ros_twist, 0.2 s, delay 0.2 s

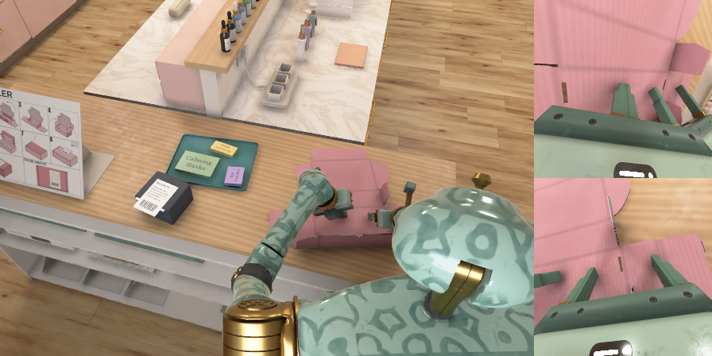R 539 -123 19, 63 0 -78, 0 -100 0, 94. L 551 7 16, 19 -48 -86, -11 -88 47, 0. Base. Camera -141 220 1007, 64 1 -76, -1 -100 -2

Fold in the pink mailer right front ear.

right_twist: {linear: {x: 0.000, y: -0.001, z: -0.006}, angular: {x: 0.00, y: 0.00, z: 0.00}}
right_gripper: {position: 0.095}
left_twist: {linear: {x: -0.002, y: -0.001, z: 0.117}, angular: {x: 0.00, y: 0.00, z: 0.00}}
left_gripper: {position: 0.000}
cmd_vel: {linear: {x: 0.000, y: 0.000}, angular: {z: 0.00}}
